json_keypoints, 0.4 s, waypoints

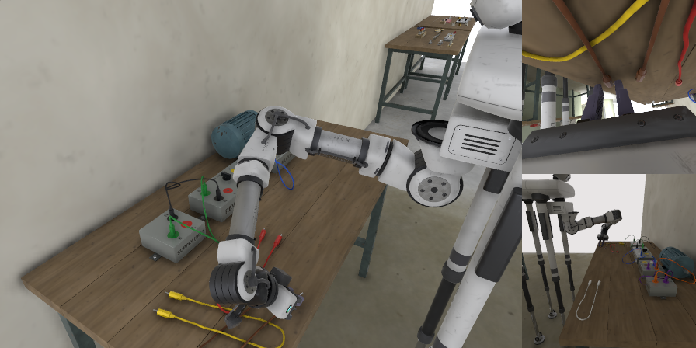R 432 271 25, -21 -67 -71, 96 -29 -1, 21. Base. Camera 229 742 646, 44 -73 -52, -85 -52 0
{"arm": {"points": [456.9, 351.3, 110.4, 412.4, 276.8, 25.0, 451.4, 265.1, 24.7]}, "base": [0.0, 0.0, 0.000]}

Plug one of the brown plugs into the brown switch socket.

{"arm": {"points": [457.0, 350.5, 101.7, 412.6, 275.9, 16.4, 451.6, 264.2, 16.1]}}
